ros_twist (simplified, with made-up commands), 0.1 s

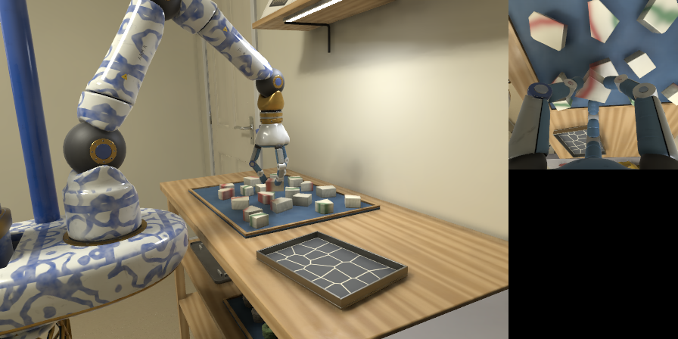R 485 75 97, 0 0 -100, 83 -56 0, 34, tips 0 -24 146, 22 13 146, -22 13 146. Base. Camera 61 -760 310, 40 90 -19, 91 -41 -4

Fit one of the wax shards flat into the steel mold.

twist: {linear: {x: -0.005, y: -0.281, z: -0.004}, angular: {x: -0.01, y: 0.00, z: 0.41}}
gripper: {position: 0.019}
thumb: {thumb_x: 0.000, thumb_y: 0.000, thumb_z: 0.000}
index: {index_x: 0.000, index_y: 0.000, index_z: 0.000}
middle: {middle_x: 0.000, middle_y: 0.000, middle_z: 0.000}
cmd_vel: {linear: {x: 0.000, y: 0.000}, angular: {z: 0.00}}
